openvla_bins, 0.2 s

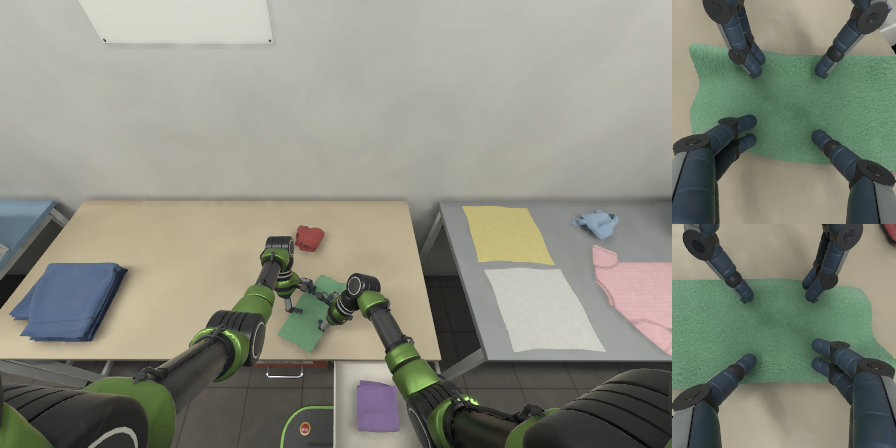R -33 302 947, -35 31 88, 47 -76 45, 60, tips 0 -39 146, 12 38 147, -12 38 147. L -109 271 972, 45 64 63, -47 76 -45, 60, tips 0 39 146, 12 -38 147, -12 -38 147. Base. Head 0 52. Camera 1745, 0 -62 -78

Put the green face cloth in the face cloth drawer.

129 132 132 124 128 130 121 128 128 128 128 128 128 128 128 128 129 132 132 122 128 131 121 128 128 128 128 128 128 128 128 128 128 128 128 128 128
